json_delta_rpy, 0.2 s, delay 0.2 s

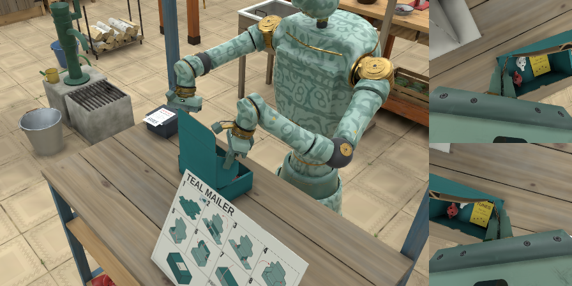R 589 -130 182, 28 16 -95, 54 -84 1, 2. L 587 113 184, 28 -18 -94, -54 -84 0, 2. Base. Camera 1201 858 1001, -48 -63 -61, -79 61 -1

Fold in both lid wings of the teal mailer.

{"right": {"position": {"x": -3.8, "y": 24.2, "z": -0.2}, "rotation": {"roll": 0.2, "pitch": -0.6, "yaw": -14.9}, "grip": 0.00}, "left": {"position": {"x": -0.2, "y": 9.6, "z": -0.3}, "rotation": {"roll": -0.2, "pitch": -0.4, "yaw": 13.5}, "grip": 0.00}}
